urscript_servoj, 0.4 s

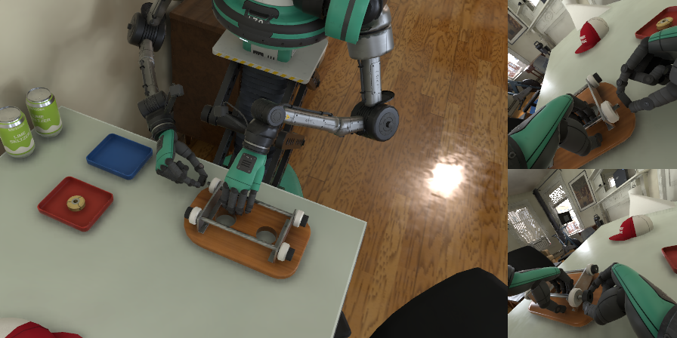R joints 4 31 -30 115 50 -24 40, 439 11 58, 4 89 -46, 99 0 10, 10, tips 15 30 124, 16 64 125, 7 45 63, -10 43 56, -22 42 50. L joints 16 27 -35 125 3 -85 43, 440 102 32, 1 -2 -100, -100 0 -1, 23, tips 16 -29 124, 21 -66 125, 4 -66 125, -12 -66 122, -28 -68 109. Torso joints 222. Camera 1058 320 837, -66 -19 -73, -38 92 10
servoj([0.0758, 0.5359, -0.5228, 1.9986, 0.8784, -0.4233, 0.7011]) # right
rq_move(229) # right
set_thumb([0.015, 0.030, 0.124]) # right
set_index([0.016, 0.064, 0.125]) # right
set_middle([0.007, 0.045, 0.063]) # right
set_ring([-0.010, 0.043, 0.056]) # right
set_little([-0.022, 0.042, 0.050]) # right
servoj([0.2759, 0.4753, -0.6023, 2.1777, 0.0532, -1.4774, 0.7528]) # left
rq_move(195) # left
set_thumb([0.016, -0.029, 0.124]) # left
set_index([0.021, -0.066, 0.125]) # left
set_middle([0.004, -0.066, 0.125]) # left
set_ring([-0.012, -0.066, 0.122]) # left
set_little([-0.028, -0.068, 0.109]) # left
set_torso([0.222])

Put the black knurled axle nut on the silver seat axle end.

servoj([0.0800, 0.5062, -0.5299, 1.9865, 0.8512, -0.4316, 0.7049]) # right
rq_move(255) # right
set_thumb([0.017, 0.049, 0.117]) # right
set_index([0.018, 0.046, 0.119]) # right
servoj([0.2587, 0.4802, -0.6137, 2.1539, 0.0396, -1.4498, 0.7591]) # left
rq_move(167) # left
set_thumb([0.014, -0.019, 0.126]) # left
set_index([0.021, -0.067, 0.126]) # left
set_middle([0.004, -0.066, 0.126]) # left
